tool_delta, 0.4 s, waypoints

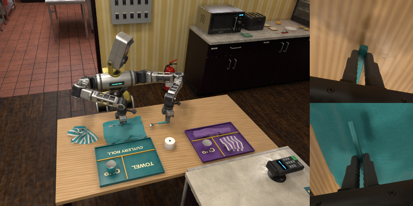R -187 1128 1304, -6 98 19, 29 20 -94, 8. L 138 1133 1354, 0 100 0, 30 0 -96, 13. Base. Camera 1178, 2 58 81, 100 -4 0

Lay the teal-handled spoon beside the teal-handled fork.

R502542491524500500497 L492500490501501500496 B500500500
